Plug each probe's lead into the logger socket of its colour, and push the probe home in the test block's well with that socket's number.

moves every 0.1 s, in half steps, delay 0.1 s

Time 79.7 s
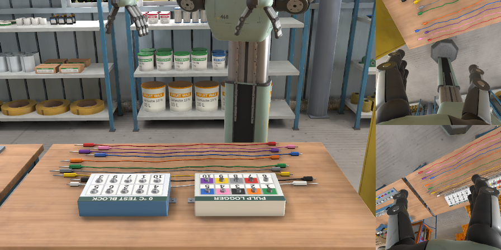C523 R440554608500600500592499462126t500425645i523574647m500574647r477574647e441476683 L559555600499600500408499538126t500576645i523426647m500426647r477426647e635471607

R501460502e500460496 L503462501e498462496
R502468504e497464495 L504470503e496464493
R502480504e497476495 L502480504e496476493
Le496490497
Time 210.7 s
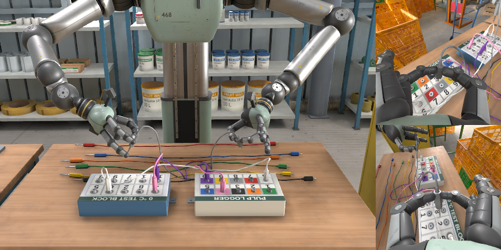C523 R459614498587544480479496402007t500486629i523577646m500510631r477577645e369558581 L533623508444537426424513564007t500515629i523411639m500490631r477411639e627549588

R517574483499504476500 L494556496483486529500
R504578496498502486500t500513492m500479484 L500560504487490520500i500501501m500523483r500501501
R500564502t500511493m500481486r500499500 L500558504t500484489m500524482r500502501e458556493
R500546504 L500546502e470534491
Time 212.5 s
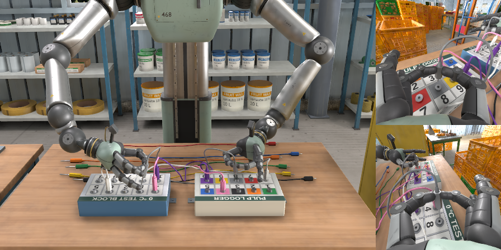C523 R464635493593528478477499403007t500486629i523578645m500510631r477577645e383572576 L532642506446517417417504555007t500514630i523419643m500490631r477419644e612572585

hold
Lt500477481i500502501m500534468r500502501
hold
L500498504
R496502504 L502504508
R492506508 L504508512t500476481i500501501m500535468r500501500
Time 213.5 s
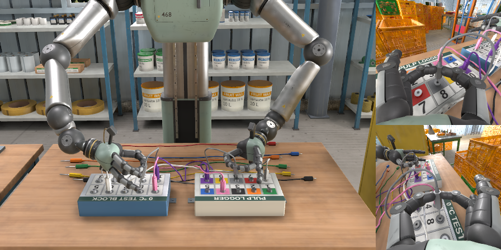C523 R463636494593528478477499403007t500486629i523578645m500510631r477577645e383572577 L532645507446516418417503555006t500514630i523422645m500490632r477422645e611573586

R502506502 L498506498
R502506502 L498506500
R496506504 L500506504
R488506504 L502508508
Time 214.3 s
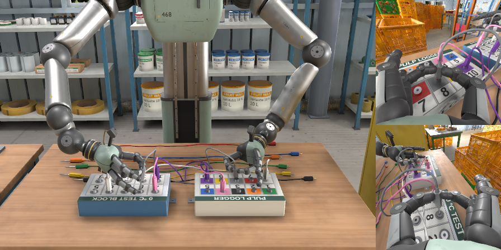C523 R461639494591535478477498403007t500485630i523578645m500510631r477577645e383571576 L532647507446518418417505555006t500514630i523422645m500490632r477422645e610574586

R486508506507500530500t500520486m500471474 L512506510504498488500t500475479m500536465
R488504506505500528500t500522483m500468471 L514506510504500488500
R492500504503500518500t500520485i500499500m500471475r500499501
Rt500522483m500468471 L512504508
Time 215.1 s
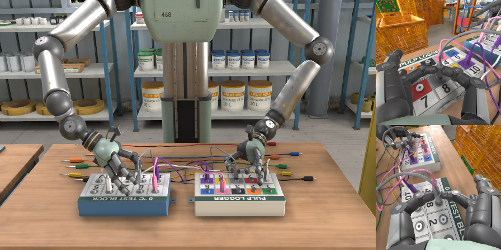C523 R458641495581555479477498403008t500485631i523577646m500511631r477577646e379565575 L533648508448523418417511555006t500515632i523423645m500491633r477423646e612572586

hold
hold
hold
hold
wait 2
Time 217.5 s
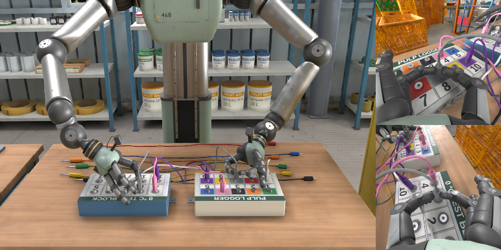C523 R458648495580557480477498403009t500484631i523578645m500511632r477577645e382567573 L533650508448523418417510555009t500515630i523410638m500488630r477414642e611573585

Rt500496499i500505498m500505500r500506497 Lt500503500i500496497m500497501r500487489
Rt500492498i500514492m500508499r500515492 Lr500487489
Ri500517490m500507499r500514492 Li500499500r500486488
Rt500497499i500516490r500515491 Lm500501500r500486488
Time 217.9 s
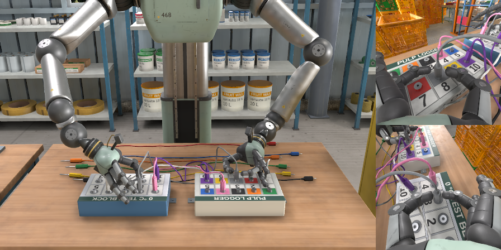C523 R458647495580556480477498403018t500480630i523583642m500516631r477583642e381567574 L532650508447523418418510556025t500522629i523398629m500479631r477406636e611573585

Rt500501500i500511492r500509494 Lr500487488
Rt500502500i500506495r500507495 Lr500487488
R506498504i500503497r500506495 Lr500488488
R506498506i500503498 Lr500488488
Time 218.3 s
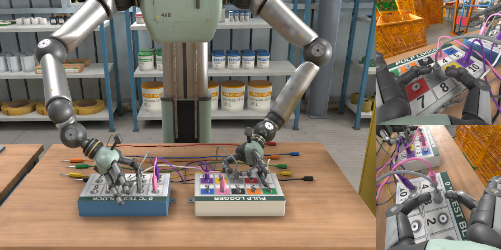C523 R458647495580556480477498403024t500478629i523599633m500520631r477598633e381567574 L532650508447523419418510556025t500522629i523397629m500480631r477403634e611573585

Lr500488487
Ri500503497 Lr500487487
Lr500485484
hold
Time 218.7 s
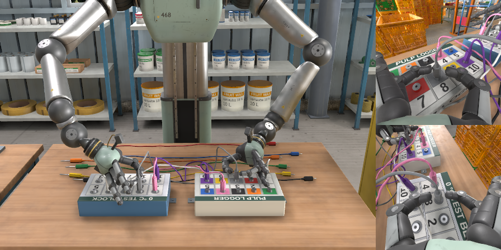C523 R458647495580556480477498403024t500478629i523601631m500520631r477602629e381567574 L532650508447523419418510556025t500522629i523397629m500480631r477402633e611573585

R498486506i500501499 L522488509r500485484
R486464510 L529470521r500485483
R471442519500500504500 L541452539500498492500
R457424533500500508500 L556438556504500486500e565428528
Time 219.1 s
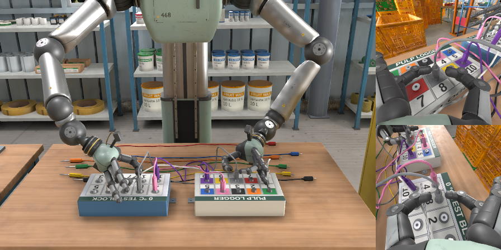C523 R457644496580556480477498403024t500478629i523602629m500520631r477602629e379566575 L532647510446523419418509557025t500522629i523397629m500480631r477401633e613572586

R450420550501498516500 L566434568507504480500r500482480e573408538
R448426562501496522500 L560440574511508476500r500483480e572400550
R446438572501496526500 L550446576513512472500r500489486e564400560
R442452578501496526500 L540452575513516472500r500501501e552404566
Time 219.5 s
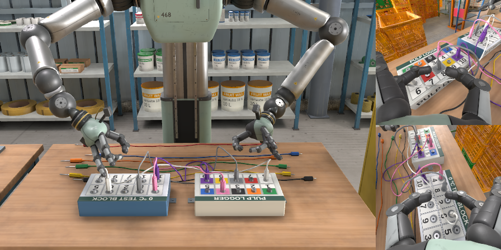C523 R446629505574565481478496402024t500478629i523602629m500520631r477602629e365554584 L542635523446534423423516561024t500522629i523397629m500480631r477391623e627554594

R440462582503496524500 L536460577515518474500r500506506
R443472588503496524500 L534466577515518474500r500506506
R447480592503496524500 L536474579515518474500
R449486594503496524500 L541480581513518474500
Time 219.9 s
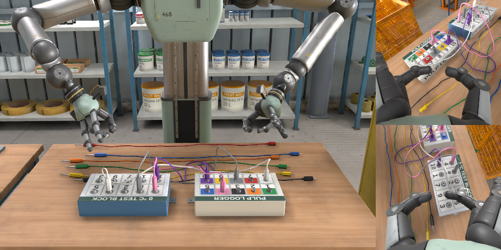C523 R434620523560578483481493402024t500478629i523602629m500520631r477602629e354542597 L551627539446553434435524572024t500522629i523397629m500480631r477397629e637534610

R451492596501496524500 L541486581513518474500
R453500598501496522500 L539494581515518472500
R453508600503496522500 L536500579515518472500
R453512596503498522500 L534508577515516474500r500496496e496464552
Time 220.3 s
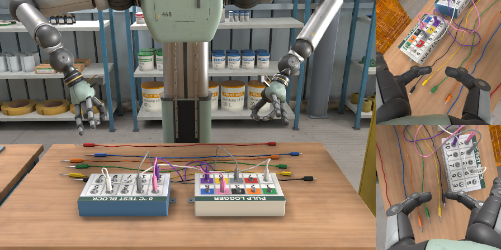C523 R423619544546587485485491402024t500478629i523602629m500520631r477602629e349533612 L559624557451570447451528582024t500522629i523397629m500480631r477400631e639521627

R455518597503498524500 L534514577515516474500
R459524597503496524500 L532518575515518474500
R461530597503496524500 L532524571515518474500
R461534595501496524500 L530530567515518472500
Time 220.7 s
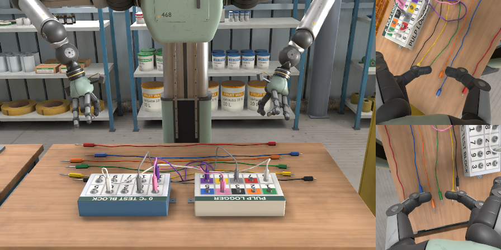C523 R413623565531594487488490401024t500478629i523602629m500520631r477602629e347524624 L567628573461584461467527590024t500522629i523397629m500480631r477400631e637514636

R463540591501496524500 L526536561515518472500
R465546589501498524500 L524542557515516474500
R467556587503498526500 L522548551515516474500
R471564581503496526500 L519554545515518472500
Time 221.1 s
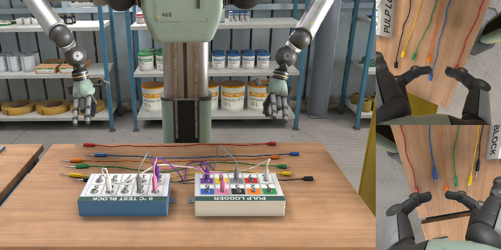C523 R405632585514598488492489401024t500478629i523602629m500520631r477602629e347518631 L573636587475594475484521596024t500522629i523397629m500480631r477400631e638514634

R474572571501496528500 L515560540515518472500
R480582565501496530500 L513564534513516474500
R484580551501498524500 L511564526511512480500
R491570532500498512500 L507562518506506488500
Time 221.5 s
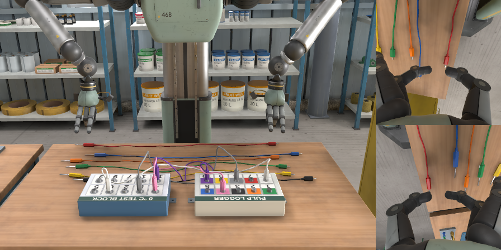C523 R398647600493599490497490401024t500478629i523602629m500520631r477602629e347525628 L577649596493599487500513599024t500522629i523397629m500480631r477400631e639525622

R495556518 L502552512502502496500
R498538510 L502536506
R500522506 L502520504
R500508502 L500508502
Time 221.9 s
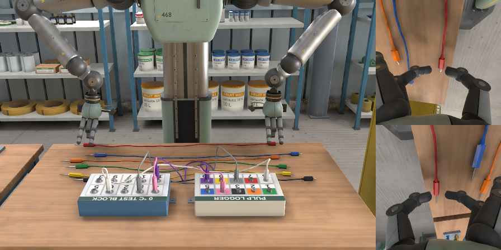C523 R396660605488599491498490400024t500478629i523602629m500520631r477602629e347535625 L578660598498600490503510599024t500522629i523397629m500480631r477400631e637534614

hold
hold
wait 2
R500500500
R498500498
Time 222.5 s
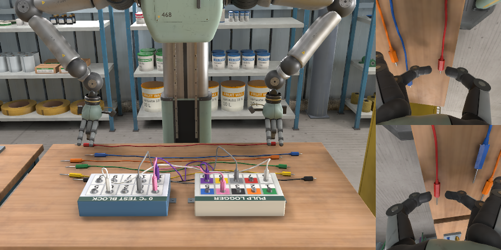C523 R396661605488599490498490401024t500478629i523602629m500520631r477602629e348535625 L578661598497599490503510599024t500522629i523397629m500480631r477400631e637535614

hold
hold
hold
R502512500500508500500 L500512502
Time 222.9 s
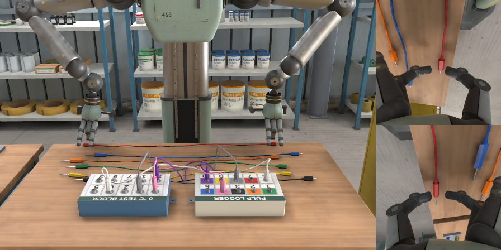C523 R396661605488599490498490401024t500478629i523602629m500520631r477602629e348535625 L578661598497599490503510599024t500522629i523397629m500480631r477400631e637535614

R502526500500514500500e505524482 L502524504500498500500
R502534500500514500500 L502534504
R500534498500510500500 L502536502
R500530502 L500528502e493520480
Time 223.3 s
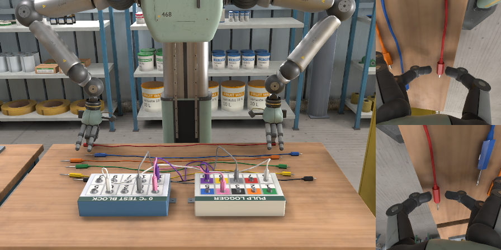C523 R396665604487599491491490401024t500478629i523602629m500520631r477602629e348539622 L579666598497599490502510599024t500522629i523397629m500480631r477400631e636538611

R500520502 L500518504
L500508500
R500502502
hold
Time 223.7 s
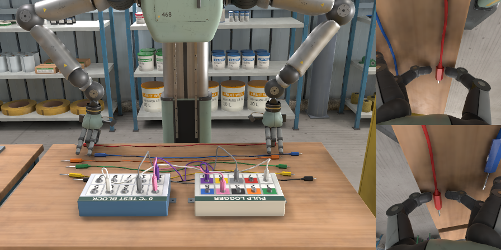C523 R396670605487599492489490401023t500479628i523602629m500520631r477602629e349543621 L579670599497600490502510600024t500522629i523397629m500480631r477400631e635541609

Rt500499501
hold
R498500500
R494500500t500498502
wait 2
R498502502t500498502
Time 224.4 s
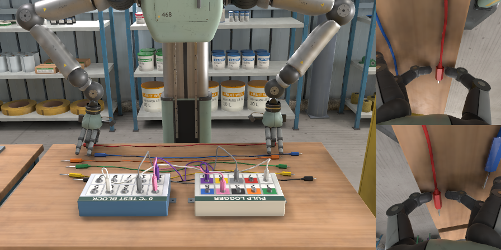C523 R396670605487599492489491401023t500479628i523602629m500520631r477602629e349543621 L579670599497600491502510600024t500521629i523397629m500480631r477400631e635541608

hold
Rt500497502
hold
Rt500500502m500498500 Lt500499501m500502500r500497498
Rt500504501m500495500 Lt500496500m500505500
Rm500495500 Lm500505500
Rm500495500 Lt500496500m500505500
Rt500503501m500495500 Lt500497500m500505500
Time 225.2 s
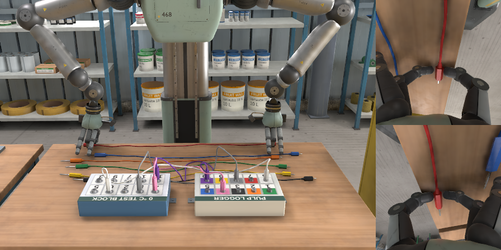C523 R396670605487599492489491401015t500482628i523602629m500516631r477602629e349543621 L579670599497600490502510600017t500519629i523397629m500484631r477398629e635541608

Rm500495500 Lt500497500m500505500
Rt500498500m500499499 Lt500499500m500501500
Rt500506495i500497503m500486491r500497502 Lt500493496i500503502m500513492r500503502
Rt500515490i500494505m500475481r500495505 Lt500485490i500505505m500525481r500506505
Rt500517489i500494505m500474480r500494505 Lt500484489i500506505m500526480r500506505
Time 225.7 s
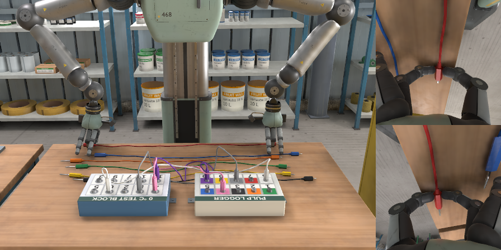C523 R396670605487599492489491401010t500483628i523602629m500512630r477601630e349543621 L578670598497599490502510599011t500516629i523398630m500488630r477398630e635541608

Rt500516491i500494505m500476484r500494505 Lt500484490i500506505m500524484r500506505
Ri500494505m500477485r500494505 L500502502i500506505r500506505
Rt500515492i500493505 Li500507505m500525482r500507505
Ri500496503m500475483 Lt500483490m500527480r500506504
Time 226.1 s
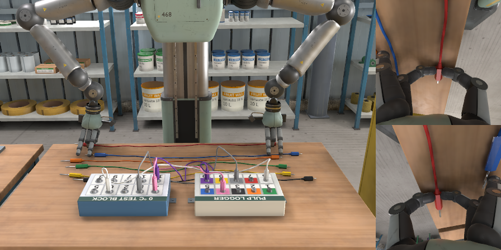C523 R396670605487599492489490401007t500485627i523596635m500511629r477593637e349542621 L578670598497599490502510599007t500515627i523404635m500490629r477405635e635541608

Li500502501
Rt500515491i500498501m500474481r500499500 Lt500482489i500503502m500528479r500504503
Li500504502m500529478r500505503
Rt500516490m500473479r500499501 Lt500482488m500529477r500504502
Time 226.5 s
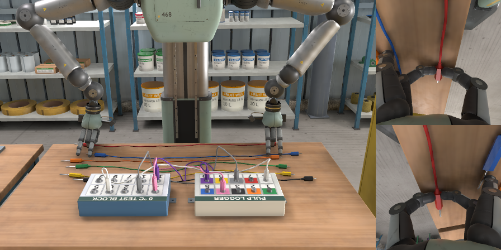C523 R396670605487599492489490401007t500486627i523591638m500511630r477592638e349542621 L578670598497599490502510599007t500514628i523410639m500489630r477410639e635541609

Rt500517490i500496502r500495503 Lt500481488i500504502m500530476r500502501
Rt500517489i500495503m500472478 Lt500480487i500505503m500531475r500504502
Ri500494503m500471477r500497502 Li500506503m500531474r500505503
Rt500518488i500494503r500497502
